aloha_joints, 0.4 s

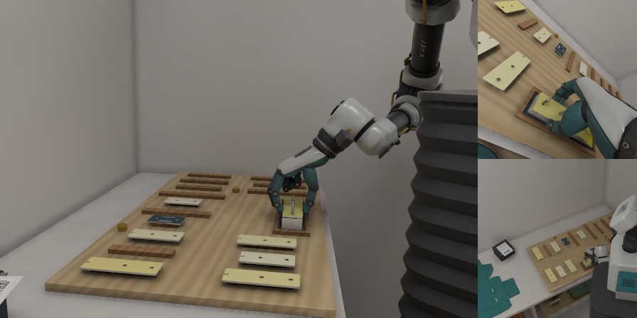R joints -44 17 127 -25 -67 73, 193 -361 55, 1 -2 -100, 61 -79 2, 37, tips 15 20 124, 24 73 125, 7 73 125, -10 43 56, -22 42 51. Torso joints 443. Base. Camera 907 210 341, -68 -71 -20, -72 69 2
[-0.772, 0.302, 2.209, -0.429, -1.162, 1.274, 0.39, 0.015, 0.020, 0.124, 0.024, 0.073, 0.125, 0.007, 0.073, 0.125, -0.010, 0.043, 0.056, -0.022, 0.042, 0.051, 0.443, 0.000, 0.000, 0.000]

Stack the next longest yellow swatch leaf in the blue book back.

[-0.772, 0.302, 2.209, -0.429, -1.161, 1.274, 0.54, 0.015, 0.013, 0.125, 0.024, 0.079, 0.125, 0.007, 0.080, 0.125, -0.010, 0.042, 0.060, -0.021, 0.040, 0.054, 0.443, 0.000, 0.000, 0.000]
